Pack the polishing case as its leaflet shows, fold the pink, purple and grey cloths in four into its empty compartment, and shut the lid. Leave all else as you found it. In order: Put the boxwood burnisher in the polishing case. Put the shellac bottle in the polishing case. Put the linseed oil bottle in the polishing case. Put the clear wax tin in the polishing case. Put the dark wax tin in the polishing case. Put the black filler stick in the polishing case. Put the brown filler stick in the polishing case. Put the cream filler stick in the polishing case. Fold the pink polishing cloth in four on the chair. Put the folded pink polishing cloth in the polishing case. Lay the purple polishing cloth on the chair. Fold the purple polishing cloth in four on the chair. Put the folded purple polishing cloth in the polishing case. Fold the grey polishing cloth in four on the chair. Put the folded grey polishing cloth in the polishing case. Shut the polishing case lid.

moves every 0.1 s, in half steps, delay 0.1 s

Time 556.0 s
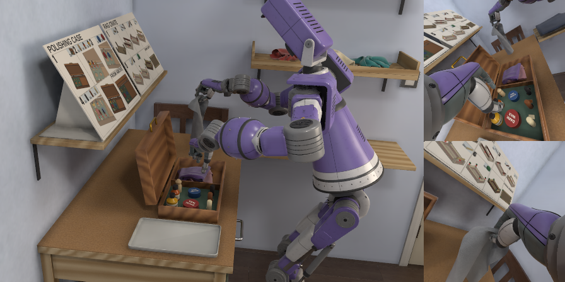C523 R490639685451582530430443542000t516542622i516556624m507545563r490543556e583647706 L497660565492598519537521409024t515480625i515426626m506457575r490460566e561600486

R500498493500498500500e496494505
R498492485499496498500
R497484473498492497500
R497476464497488495500
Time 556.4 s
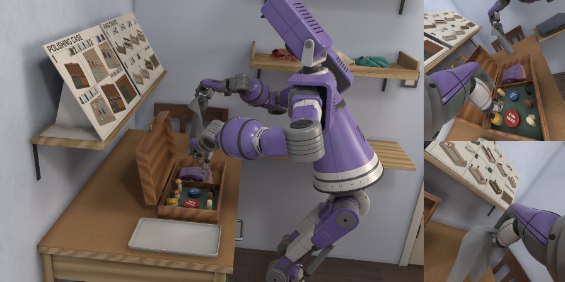C523 R490637682451583527428444540000t516542622i516556624m507545563r490543556e580646706 L497660565492598519537521409024t515480625i515426626m506457575r490460566e561601486

R497476457497486492500
R496476455497486492500
R495478454496484493500
R494482452496484493500
